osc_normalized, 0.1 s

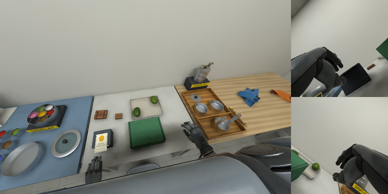R 311 -295 176, 76 12 -64, 63 12 77, 22, tips 17 28 123, 25 67 124, 6 66 124, -13 40 67. L 241 244 81, 88 2 -48, -48 -1 -88, 26, tips 17 -26 124, 25 -68 124, 6 -68 125, -13 -40 67. Base. Camera 125 -13 770, 62 -11 -77, -17 -98 0

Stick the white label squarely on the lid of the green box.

[0.000, 0.000, 0.000, 0.000, 0.000, 0.000, 0.53, 0.000, 0.000, 0.000, 0.000, 0.000, 0.000, 0.000, 0.000, 0.000, 0.000, 0.000, 0.000, 0.000, 0.000, 0.000, 0.000, 0.000, 0.000, 0.47, 0.000, 0.000, 0.000, 0.000, 0.000, 0.000, 0.000, 0.000, 0.000, 0.000, 0.000, 0.000, 0.000, 0.000, 0.000]
